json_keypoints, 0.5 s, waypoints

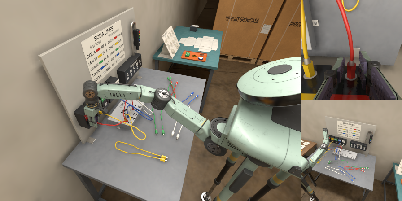R 864 236 199, 15 4 -99, -25 97 0, 28. Base. Camera 248 582 915, 41 -62 -66, -84 -54 -1
{"arm": {"points": [846.1, 231.1, 317.7, 869.9, 213.1, 199.0, 857.8, 259.2, 199.2]}, "base": [0.0, 0.0, 0.000]}

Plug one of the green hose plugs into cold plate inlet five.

{"arm": {"points": [838.8, 229.6, 337.1, 863.5, 208.7, 218.7, 850.5, 258.7, 218.4]}, "base": [0.1, 0.0, 0.000]}
